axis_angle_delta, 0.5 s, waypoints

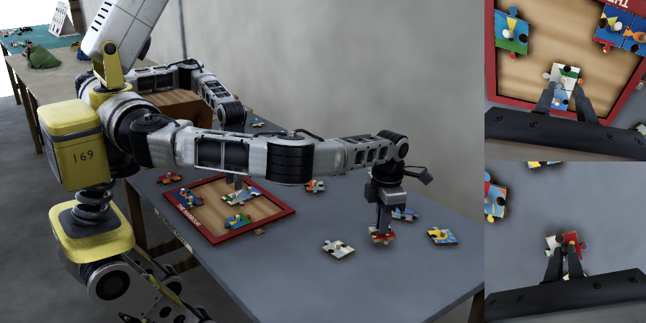R 495 -461 858, 1 0 -100, -42 -91 0, 10. L 320 -74 861, -2 0 -100, -5 100 0, 34. Base. Camera -243 -1065 1486, 46 77 -44, 85 -53 -4

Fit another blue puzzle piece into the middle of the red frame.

right position: -7.8 12.0 2.0; rotation: 0.00 0.02 -1.00 21.2; gripper: 0.0
left position: 10.0 10.3 2.0; rotation: 0.02 0.11 -0.99 32.5
base: -0.1 0.0 0.0
